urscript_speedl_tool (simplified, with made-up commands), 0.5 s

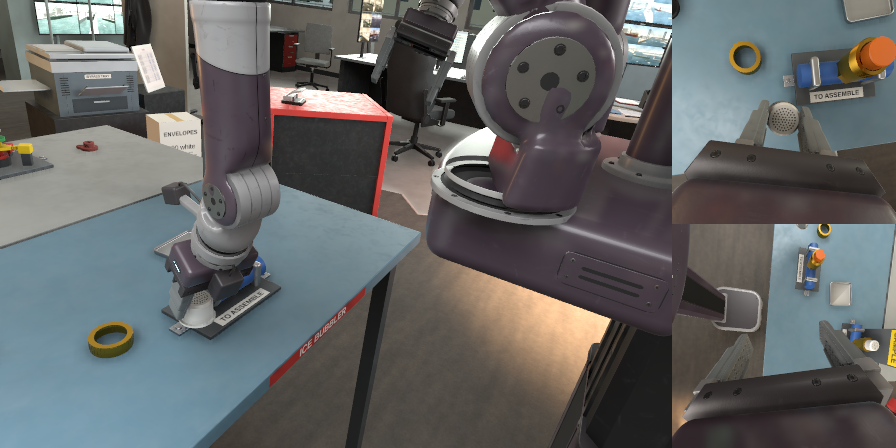R 134 124 840, -32 88 -35, -93 -23 27, 94. L -150 388 519, -32 89 33, 73 1 68, 42. Base. Camera 490, 5 44 90, 99 -11 0

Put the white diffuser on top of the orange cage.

right: speedl(in_tool([-0.001, 0.000, 0.000, 0.00, 0.00, 0.00]), a=5)
right: rq_move(0)
left: speedl(in_tool([0.138, 0.141, -0.052, -0.23, -0.01, 0.44]), a=5)
left: rq_move(154)
set_base([0.000, 0.000, 0.000])
